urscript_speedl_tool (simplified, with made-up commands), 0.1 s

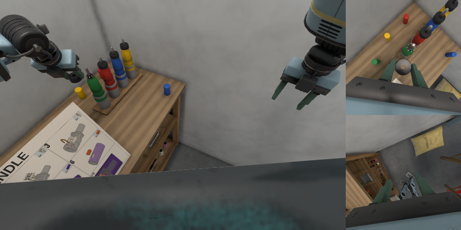R 352 384 335, 0 100 0, 83 0 -56, 62. L -353 395 462, -4 91 42, 100 0 9, 40. Base. Head -4 54. Camera 657, 0 81 59, 100 0 0

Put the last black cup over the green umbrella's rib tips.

right: speedl(in_tool([0.000, 0.000, 0.000, 0.00, 0.00, 0.00]), a=5)
right: rq_move(110)
left: speedl(in_tool([0.063, 0.044, -0.015, 0.00, 0.00, 0.00]), a=5)
left: rq_move(184)
set_base([0.000, 0.000, 0.00])
set_head([0.00, 0.00])
